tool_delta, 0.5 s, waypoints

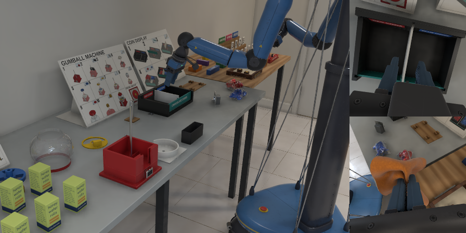R 513 536 2257, -68 61 -42, -59 -10 80, 7. L -1 605 1842, -30 94 17, 49 0 87, 35. Base. Camera 1508, 1 39 92, 100 -4 0

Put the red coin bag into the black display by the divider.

R500500500500500500497 L498519497498497510540 B500500500
